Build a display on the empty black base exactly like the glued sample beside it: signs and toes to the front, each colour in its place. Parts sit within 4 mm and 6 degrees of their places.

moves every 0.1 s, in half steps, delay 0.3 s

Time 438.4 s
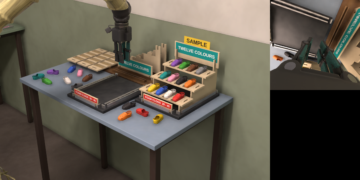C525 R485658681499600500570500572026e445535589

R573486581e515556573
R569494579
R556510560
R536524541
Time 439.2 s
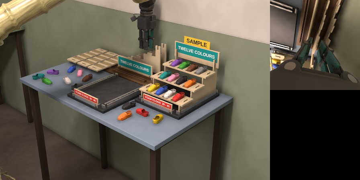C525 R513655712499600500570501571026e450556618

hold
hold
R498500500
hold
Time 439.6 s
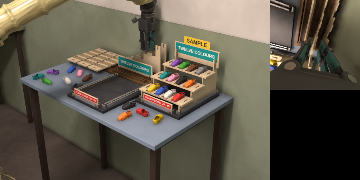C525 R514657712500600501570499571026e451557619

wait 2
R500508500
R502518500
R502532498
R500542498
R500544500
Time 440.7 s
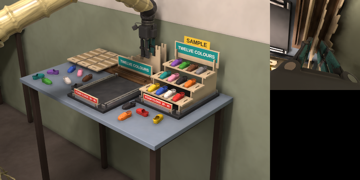C525 R514666712500600501570500571026e452561620

hold
R500498502500500500474
hold
R498500500
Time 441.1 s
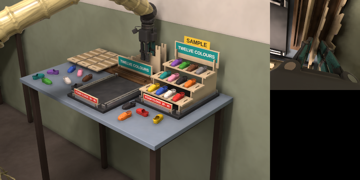C525 R514670712500600501570499571026e452563621

hold
hold
hold
R500486500
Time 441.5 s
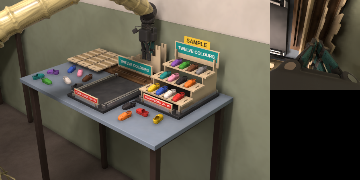C525 R514670712500600501570499571006e452563621

R500470500
R498454500
R498446500500498500500e496480488
R498438498500490500500e497478482
R498432494500478500500
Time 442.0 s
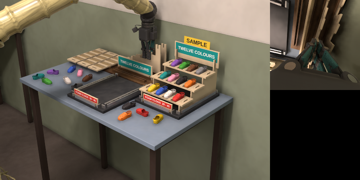C525 R514667712500600501570499571006e452562620

R497430486500470500500
R493434480500464500500
R489442470500462500500
R488452461500462500500
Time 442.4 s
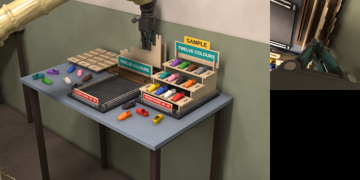C525 R514657712500600501566499575006e451557617

R486462451500462502500
R482472443498462502500
R480484439498462500500
R480492437500462500500e509490424
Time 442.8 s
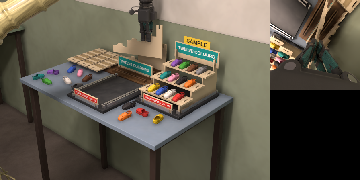C525 R512642705501600501540499592006e450549607

R480500437500462502500
R480508437500460502500
R480512439500460502500
R480514439498462500500
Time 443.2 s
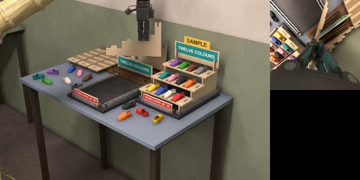C525 R508638692501600501512499599006e451545592

R480514439498462500500
R480516439500462500500
R480520439500462502500e507518430
R482522439500462502500e507522432
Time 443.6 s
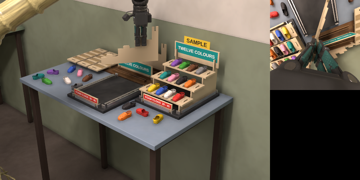C525 R504641679501600501483499599006e453545577

R482526443498462500500e505522436
R482530445498462500500e504522442
R482536449500464502500
R486546453500466502500
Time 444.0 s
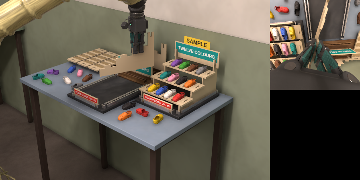C525 R500645667500600501459499591006e453548562

R491554468500478500500
R493556484
R496538496
R498518500
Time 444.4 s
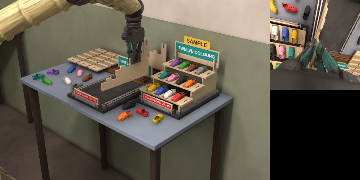C525 R497654654500600501433499574006e454553550

hold
R498500500
hold
hold
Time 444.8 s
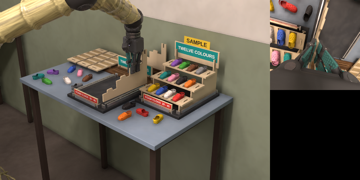C525 R496663652500600501430499572006e456556549

hold
R498498500500498500500
hold
hold
R500500502
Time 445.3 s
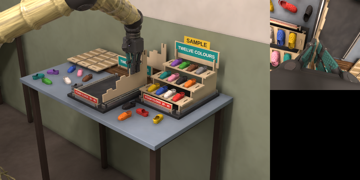C525 R496663652500600501430499572006e456556549

R500504502500498500500
R500506502
R502506500500498500500
R500506500
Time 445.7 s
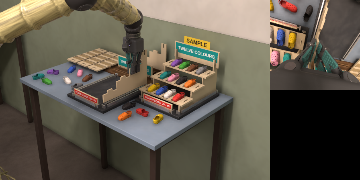C525 R496663652500600501430499571006e456557549

R500506500
R500506500
R500508500
R498512502
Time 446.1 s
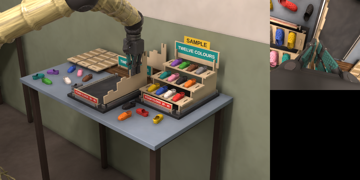C525 R496665652500600501429499570006e456557550

R498512502e504510502
R498512500e504510500
R500510500500498500500e504508500
hold
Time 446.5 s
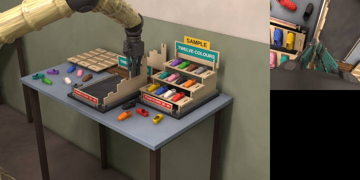C525 R496667652500600501429499570006e457558550

hold
hold
R498500500500500500510
R498500500500500500503
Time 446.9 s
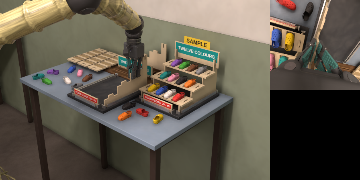C525 R497669652500600501428499570006e458560551

R498500500500500500519
hold
hold
hold
hold
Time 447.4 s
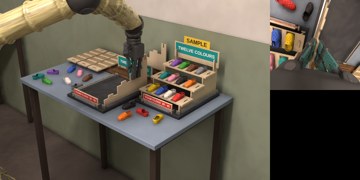C525 R496669652500600501428499570014e458560551

hold
R498486502
R500468502
R500440502
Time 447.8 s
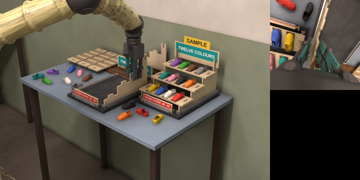C525 R496669652500600501428499570026e458560551

R500418502500504498500
R500416506500516498500e482468491
R502424512500528500500e486470503
R507436522500536500500e487470518
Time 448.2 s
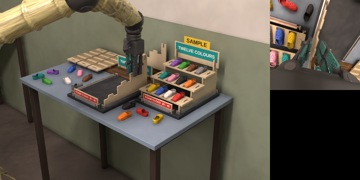C525 R497662652500600501428499570026e456557549

R511444530500538500500
R514452541500538500500
R516460549500538500500
R518476557500538500500
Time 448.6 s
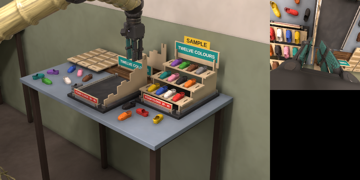C525 R497646655501600501442499582026e452550549

R520486561500538500500
R522494563500538500500
R522502563502538498500
R520508563502538498500e503504566
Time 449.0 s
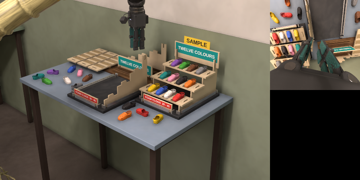C525 R500638663501600501465499593026e451544560

R520510561502538498500e505508566
R522514561502538498500
R522516563502536498500
R520518561502536498500
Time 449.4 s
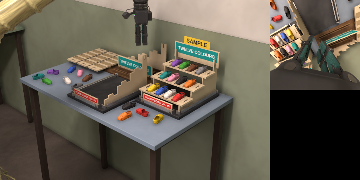C525 R505637676501600501493499600026e451543576

R520518561502538498500
R520518559502538498500
R520520559504538500500
R518522559504538500500
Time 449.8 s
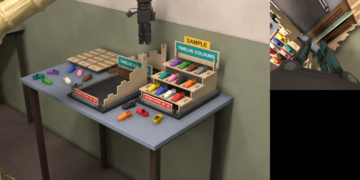C525 R510641691502600502524498597026e452546592

R520524559502538498500
R520528561502536498500
R518532559502534498500e500544562
R514540545502522498500e502542548
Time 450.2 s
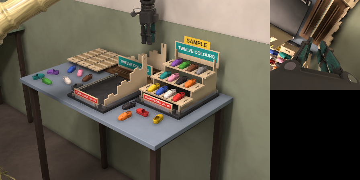C525 R514645702502600503548497588026e451551607

R511544528502510498500e503534534
R505530514e505524518
R500514506e504512504
R500504500e502502500
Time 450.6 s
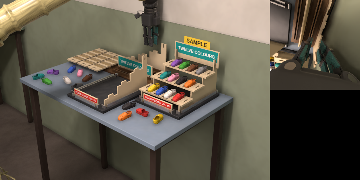C525 R519653716503600503569496572026e451559620

hold
hold
hold
hold
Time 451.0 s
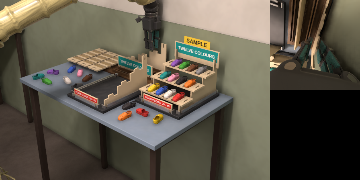C525 R520657718503600504570495571026e451563623

R500506500
R502518502
R502532502500498500500
R502542502
R500546500
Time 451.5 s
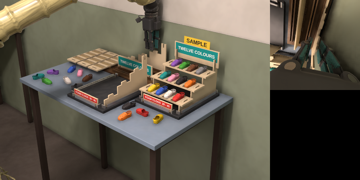C525 R520658718504600504570495571026e451563623

R500542500
R500528500500500500500
R498514500
R498504500
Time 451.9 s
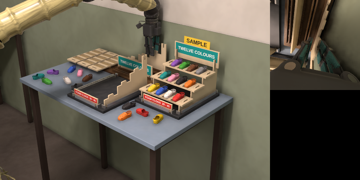C525 R520666718503600504570495572026e452567624

hold
R500498500500500500474
hold
hold
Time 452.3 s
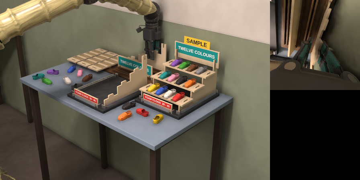C525 R520670718503600504570495572026e453569625

R498500500
hold
hold
hold
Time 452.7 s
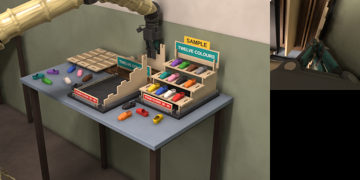C525 R521670718503600504570495571006e453569625

hold
hold
R498486500
R498470500
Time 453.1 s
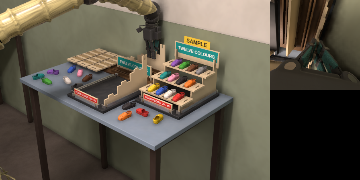C525 R521670718503600504570495571006e453569625

R498452502
R496444500500496500500
R490430496500488500500
R480424489500480500500
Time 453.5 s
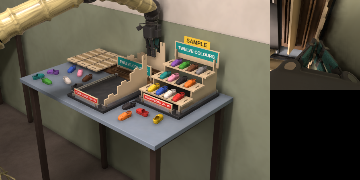C525 R520666718503600504570495571006e452568625

R467424483498472500500e494450460
R453432478498466500500
R445440476498462500500
R439446472498460500500
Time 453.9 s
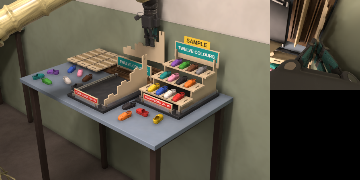C525 R518654717503600504564495577006e450559621

R435450469498460502500
R433454467498460502500
R431458467496460502500
R431462467496462502500e490468446
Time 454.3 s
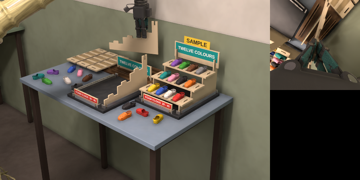C525 R507641712503600504541495591006e448547610

R429464467498462502500e492474444
R427468465498460502500e492476444
R425476463498460502500
R423486465498460502500
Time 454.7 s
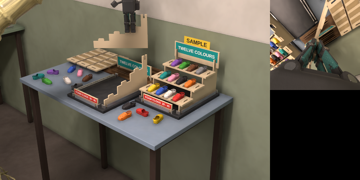C525 R491631704502600503509497600006e446538598

R423502467498460502500
R427518467498460502500
R437540470498462502500
R447558474498460502500e519524479
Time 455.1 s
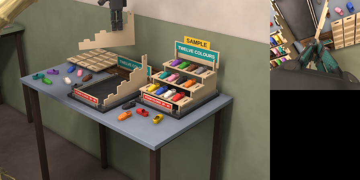C525 R475626696502600502479498598006e444533586

R461572482498460502500e526534491
R472578487498462502500e528538499
R482584491500464502500
R486588495500468500500
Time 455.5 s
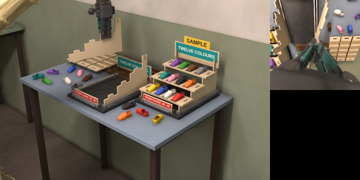C525 R463634691501600501455499589006e445534579

R492580498500480500500
R496566498500492500500
R498542500
R498518500
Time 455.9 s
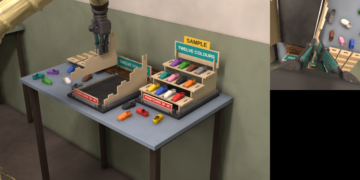C525 R459652689500600501433500574006e451542581

R500504500
hold
hold
hold
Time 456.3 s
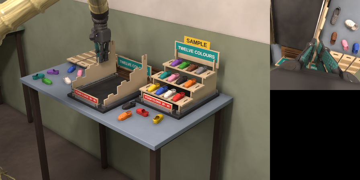C525 R458662688500600501430500571006e453546584

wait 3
R498502502500498500500
R500504502
R500506502502498502500
R500506502502498502500
R500506502
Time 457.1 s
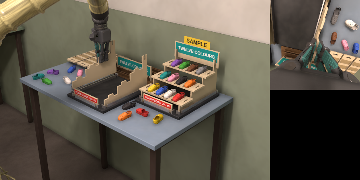C525 R459663689500600501430500571006e453546584

R500504502
R498506502500498500500
R498510500e506510500
R500514500e506512500
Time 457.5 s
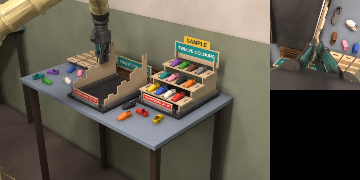C525 R459664689499600502429498570006e454548584

R500514500
R500512500
R498508500
R498504500
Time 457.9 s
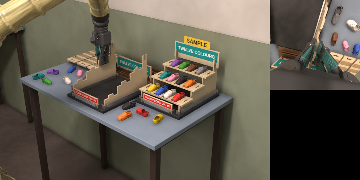C525 R459666689499600502428499570006e454549584

hold
hold
R500500500500500500510
R500500500500500500503
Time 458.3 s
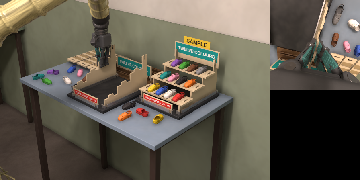C525 R459668689499600501428499570006e455550585

R500500502500500500516
hold
R498500500
hold
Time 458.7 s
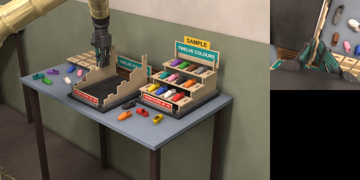C525 R459669689499600501429499570010e455550585

hold
hold
R500486500
R500468500
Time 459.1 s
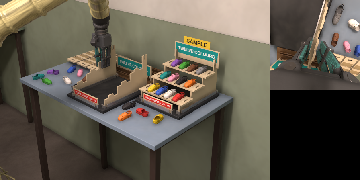C525 R459669689499600501428498570026e455550585

R498438502
R498416504500504500500e485468475
R493408514500516500500e478462487
R489416528500528500500e474460509
